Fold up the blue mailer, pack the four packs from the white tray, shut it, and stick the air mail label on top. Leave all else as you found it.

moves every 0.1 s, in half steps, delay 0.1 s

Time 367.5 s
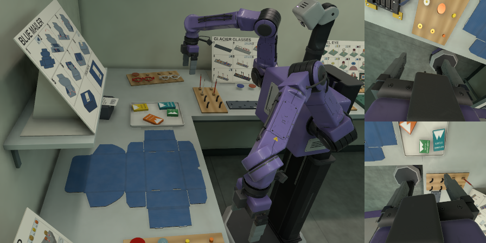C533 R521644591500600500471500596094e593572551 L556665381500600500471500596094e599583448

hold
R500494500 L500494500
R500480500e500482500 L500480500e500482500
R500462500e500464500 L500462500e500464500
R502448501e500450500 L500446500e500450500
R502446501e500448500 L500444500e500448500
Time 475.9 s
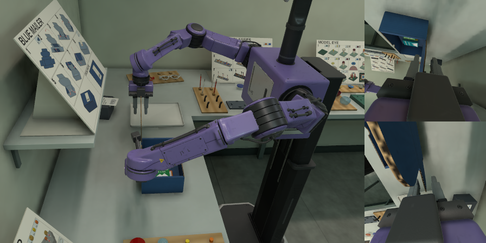C533 R471663514499600492401498488032e523599583 L480669436491571570401499489032e560594406

R500500500
R500500500500500500468 L500500500500500500468
hold
hold
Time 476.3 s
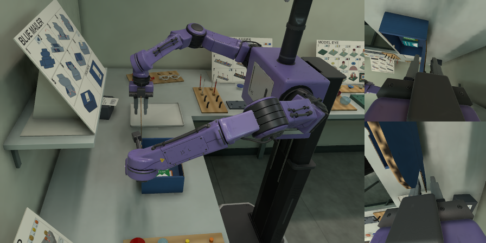C533 R471663513499600492401498488011e523599583 L480669436491571570401499489023e561594406

hold
hold
hold
R508498499498524499500 L508498503501476498500
R518498499498548499500 L518498506501452498500
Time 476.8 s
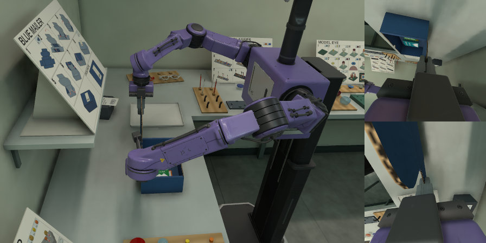C533 R471663513499600492401499489002e523599583 L480669436491571570401499488006e561594406

R525498497498566499500e507476510 L527498511501434498500
R528498494498572499500e510474507 L530498513501430498500
R527500491500574497500e510472500 L529500518501428498500
R526500489498572499500e509468495 L524500521500428500500
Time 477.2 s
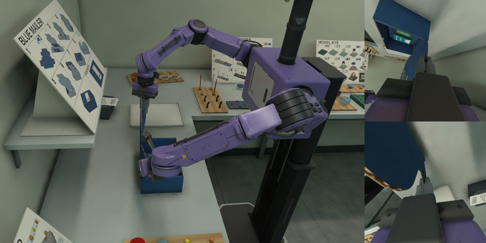C533 R475663513497600492404499527002e525596585 L484669437465571562413500451006e571585401

R525500487500572500500e510466490 L525500524500430500500
R528500484499572502500e511464486 L523500525500430503500
R529502482498572506500e513462483 L524502528501430506500
R529504479497570508500e517458481 L524504528501430508500
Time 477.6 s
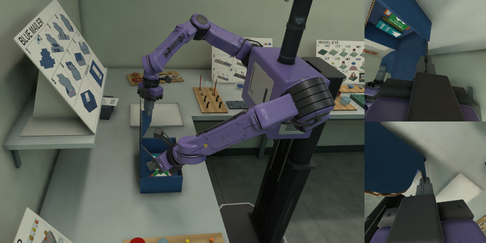C533 R479663511493600493424499565002e526590584 L488669441441570541442499419006e581576400

R530506478495570514500e519456479 L522506530503432512500
R530506478493568515500 L522508530505434516500e488544476
R531510476490566520500 L522510530506436522500
R533514477488564526500 L522514530506438528500
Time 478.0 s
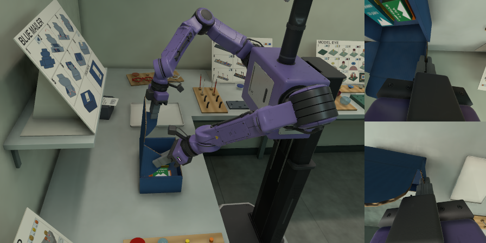C533 R484664507483598496458497591002e530582580 L492670445424564513481497402006e583579397

R535520481484556533500 L524520528506444538500
R538526486483546545500e554432436 L526528525506454548500e391552553
R542536494485528556500e564432413 L530536520505472556500e384560572
R544546501488514561500e572446386 L532544514498488564500e383574587
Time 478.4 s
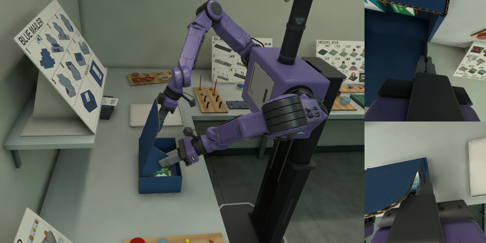C533 R490668504459591496490500600002e536571572 L496674449411544488514500401006e569588400

R543554510494500566500e558478375 L530550508493500568500e388592600
R537556511497494563522e519520393 L526550505490506565500
R524540505497494546500e496532434 L518538503493506545500
hold
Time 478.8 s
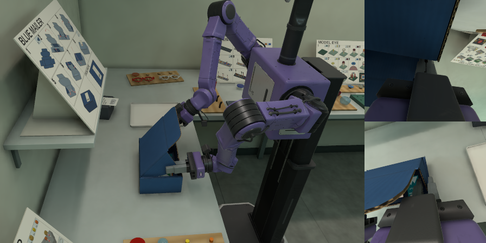C533 R497677505428569493491500600024e546566553 L501681450401506486514501401006e550602416

R502504497498500509500
R508494499
R536472502e499488527
R556448513e511466549
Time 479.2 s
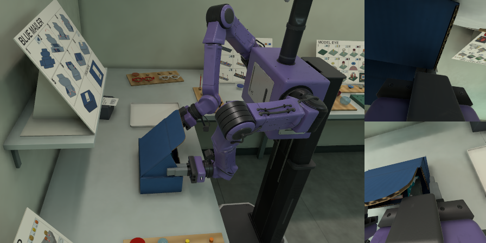C533 R499678505424564492490501599024e545569549 L501683450401500487513501401006e546608422

R536436548501494498500
R497438576506486495503 L500502503
R468442568518466486500
R458442541530448478509e546452614
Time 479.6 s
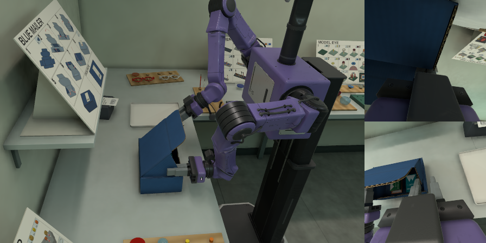C533 R503668513426566489485499599027e547562562 L501683450401500487513501401006e546608422

R463444512532440474500e568450562
R468448498530442478500e567456524
R472450491526448479500e534482534
R474452485527446481510e477522576
